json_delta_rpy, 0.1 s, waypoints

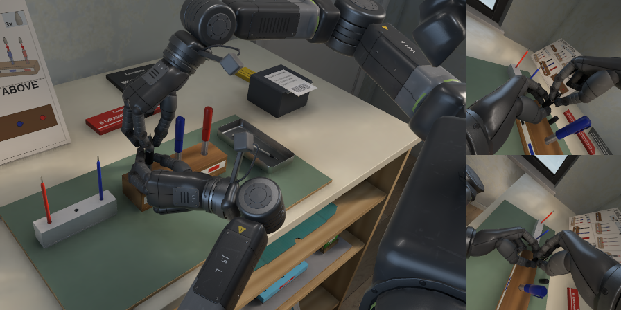R 524 -50 928, 0 -1 -100, 42 91 -1, 2, tips 15 39 124, 23 54 125, 6 57 126, -10 43 56, -22 41 51. L 522 -44 892, 85 -49 -21, -50 -87 0, 9, tips 16 -34 124, 24 -58 125, 6 -59 125, -10 -43 56, -22 -41 51. Base. Camera 136 432 1376, 35 -72 -60, -85 -51 12

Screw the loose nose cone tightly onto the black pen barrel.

{"right": {"position": {"x": -0.6, "y": 0.6, "z": -0.9}, "rotation": {"roll": 0.7, "pitch": -0.5, "yaw": -45.5}, "grip": 0.00, "thumb": {"thumb_x": 1.0, "thumb_y": 9.7, "thumb_z": -3.5}, "index": {"index_x": -1.5, "index_y": -4.6, "index_z": -1.8}, "middle": {"middle_x": 0.0, "middle_y": -8.0, "middle_z": -4.0}, "ring": {"ring_x": -0.4, "ring_y": -0.5, "ring_z": -0.2}, "little": {"little_x": -0.1, "little_y": 0.9, "little_z": -0.2}}, "left": {"position": {"x": -1.0, "y": 1.1, "z": 0.3}, "rotation": {"roll": 0.4, "pitch": -0.3, "yaw": 0.7}, "grip": 0.00, "thumb": {"thumb_x": 2.2, "thumb_y": -17.1, "thumb_z": -6.1}, "index": {"index_x": -2.3, "index_y": 9.2, "index_z": -2.5}, "middle": {"middle_x": 0.2, "middle_y": 7.7, "middle_z": -3.8}, "ring": {"ring_x": -0.1, "ring_y": 0.6, "ring_z": 0.2}, "little": {"little_x": 0.3, "little_y": 0.0, "little_z": 0.0}}, "base": {"forward": -0.3, "left": -0.7, "turn_left": 0.0}}
